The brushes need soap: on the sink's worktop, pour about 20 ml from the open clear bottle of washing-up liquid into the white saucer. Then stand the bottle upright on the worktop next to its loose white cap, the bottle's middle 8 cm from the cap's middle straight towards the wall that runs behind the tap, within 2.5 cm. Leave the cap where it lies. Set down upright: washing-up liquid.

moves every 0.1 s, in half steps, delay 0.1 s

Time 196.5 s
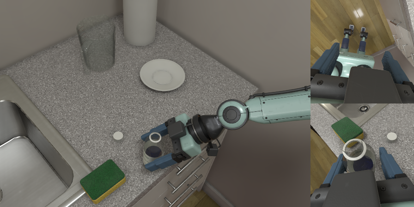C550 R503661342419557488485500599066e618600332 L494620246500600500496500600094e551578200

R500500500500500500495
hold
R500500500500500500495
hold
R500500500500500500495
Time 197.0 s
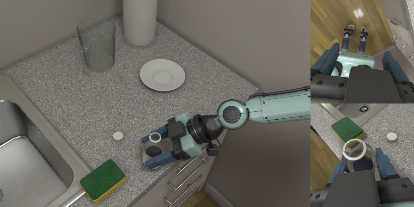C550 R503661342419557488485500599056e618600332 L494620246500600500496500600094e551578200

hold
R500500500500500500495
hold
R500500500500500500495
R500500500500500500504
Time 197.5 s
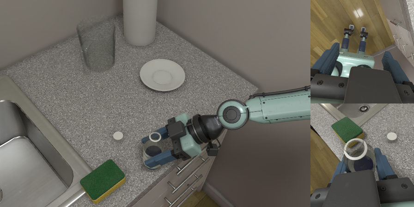C550 R503661342419557488485500599051e618600332 L494620246500600500496500600094e551578200

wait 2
R500486503
R499470507500502500500
R498446526500508500500
R498432547499514499500
R498434579493526499500
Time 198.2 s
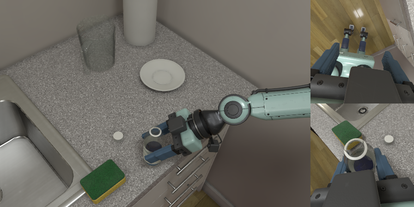C550 R503655345419558491489500599051e618597329 L494620246500600500496500600094e551578200

R499444605487536496500
R501464617481542497500
R504476617477544495500
R505488607473542497500
R506492597470542497500
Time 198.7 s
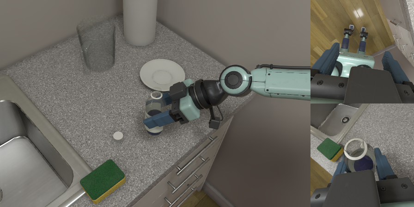C550 R503647366420559504515513598051e613592327 L494620246500600500496500600094e551578200

R506494586466540499500
R505496580465538500500
R505496572462534500500
R503496568461532505500
R502498564459532506500
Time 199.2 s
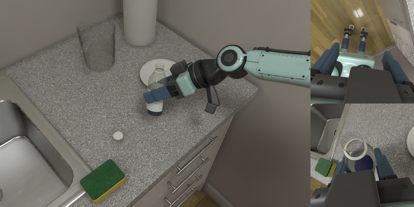C550 R504647382421561509538536586051e606591329 L494620246500600500496500600094e551578200

R499498561458530508500
R497500557457528509500
R496502555457526512500
R495504553455522513500
R497508551455520513500
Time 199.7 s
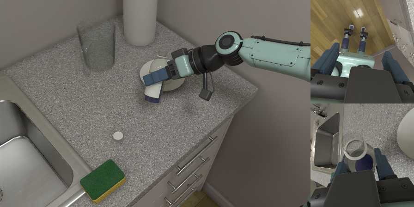C550 R504647393419558507548561563051e601594336 L494620246500600500496500600094e551578200

R495510547454516515500
R495514544454514518500
R495516538453512519500
R496520534453510519500
R497522530453506519500
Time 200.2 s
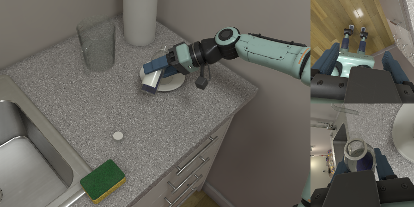C550 R503649401412548498544582536051e600604345 L494620246500600500496500600094e551578200

R497526524454504521500
R497528519456504519500
R496528513458502519500
R499524507467502516500
R500518503475500513500
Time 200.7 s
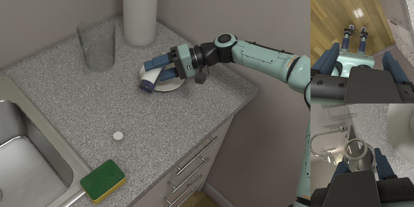C550 R503655405407534488533594509051e600618353 L494620246500600500496500600094e551578200

R500512500485500508500
hold
hold
hold
hold
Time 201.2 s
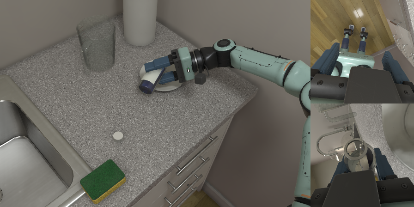C550 R503656405406530486530595503051e601621355 L494620246500600500496500600094e551578200

hold
hold
hold
hold
hold
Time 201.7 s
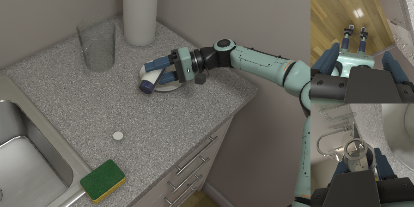C550 R503656405406530486530595503051e601621355 L494620246500600500496500600094e551578200

R500494500494500503500
R499490499489500503500
R499486499483500506500
R499486499482500508500
R501486499482500508500
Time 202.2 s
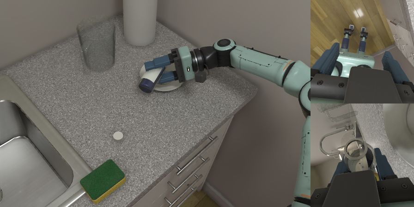C550 R502655405405526484527596496051e601622355 L494620246500600500496500600094e551578200

R500484497483500509500
R499486499485500508500
R499488499486500506500
R500492500490500505500
R500494500493500505500
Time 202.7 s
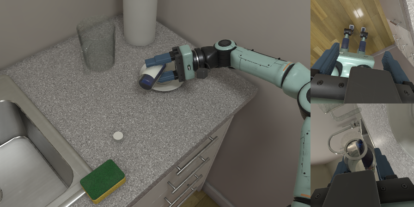C550 R502652405404520482522597487051e601624356 L494620246500600500496500600094e551578200

R500496500
hold
R500498500
hold
hold
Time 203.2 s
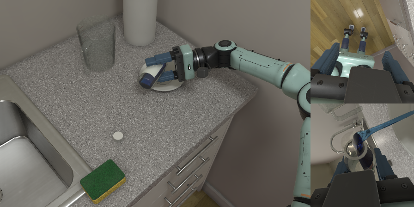C550 R502652405403518481521597485051e601625356 L494620246500600500496500600094e551578200

hold
hold
hold
hold
hold
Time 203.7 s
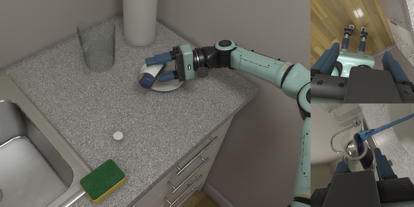C550 R502652405403518481521597485051e601624356 L494620246500600500496500600094e551578200

hold
hold
hold
hold
hold
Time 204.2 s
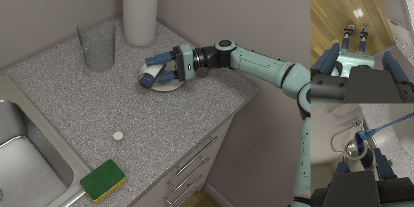C550 R502652405403518481521597485051e601624356 L494620246500600500496500600094e551578200

hold
hold
hold
hold
hold
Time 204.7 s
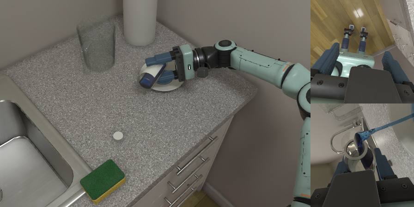C550 R502652405403518481521597485051e601624356 L494620246500600500496500600094e551578200

hold
hold
hold
hold
hold
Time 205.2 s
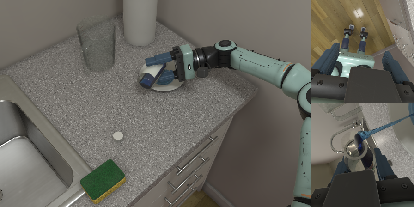C550 R502652405403518481521597485051e601624356 L494620246500600500496500600094e551578200

R500502500511500494500
R500504500524500489500
R500504500535500483500
R499504499542500481500
R497502500544500478500
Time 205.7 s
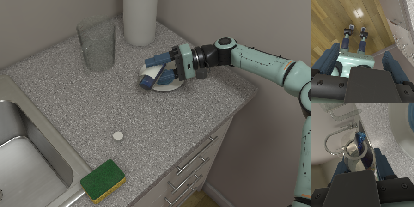C550 R502652405405528485528596500051e601620354 L494620246500600500496500600094e551578200

R496500499547500478500e487442475
R493496499547498478500
R494492500547498478500
R491490498546498479500
R491486498547498481500
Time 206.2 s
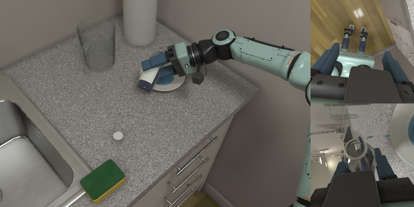C550 R501652405411545496542586529051e598609349 L494620246500600500496500600094e551578200

R490486493547496481500
R488484492547494481500
R484482491547492481500
R483482490547492481500
R480482487547490481500
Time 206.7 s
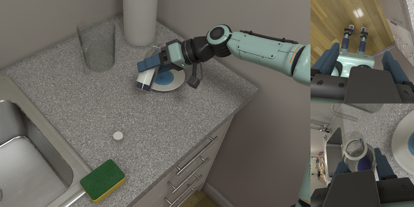C550 R499649403418556509551566555051e595599343 L494620246500600500496500600094e551578200

R478484483546488482500
R472488477545486484500
R469490475546482485500
R462492471545480487500
R457494467545476489500
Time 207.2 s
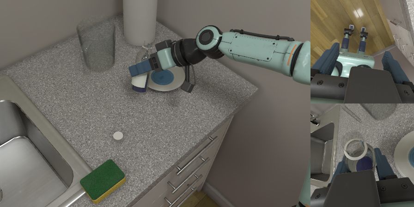C550 R493646399423561519550539577051e590592337 L494620246500600500496500600094e551578200

R450498460543474491500
R443502453542472492500
R429506441541470494500
R419510432538466497500
R408520422531466499500
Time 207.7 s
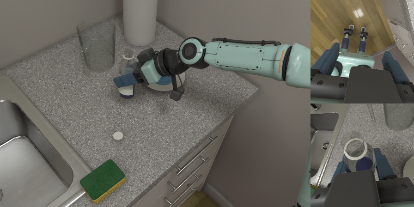C550 R481647390423559522535512593051e585591336 L494620246500600500496500600094e551578200

R407530418525466499500
R419546426517474499500
R438556441510480501500
R461558462
R479550478501494501500
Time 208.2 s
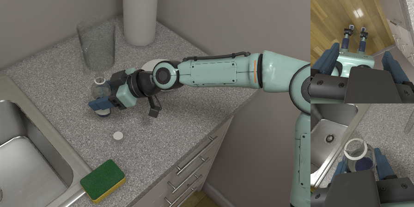C550 R466655377419557515519501598051e577595340 L494620246500600500496500600094e551578200

R491540489
R497532494
R499520499
hold
R500504500
